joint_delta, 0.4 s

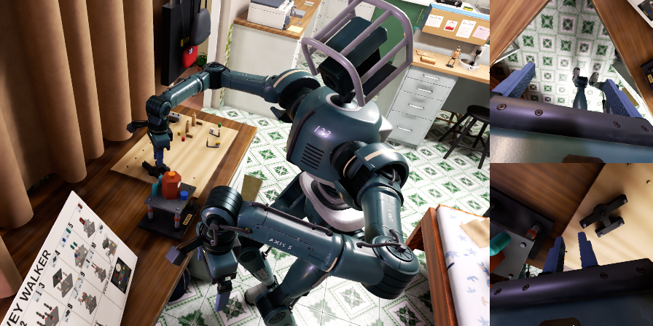R joints 77 53 -81 94 82 -89 35, 488 -285 138, 0 0 -100, 10 -100 0, 23. L joints 106 53 -95 89 99 -98 36, 496 310 292, 0 0 -100, 0 -100 0, 110. Torso joints 374. Base. Camera 672 685 930, -37 -69 -62, -92 37 15

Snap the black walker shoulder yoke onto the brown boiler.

R426537499422475582578500 B500500500
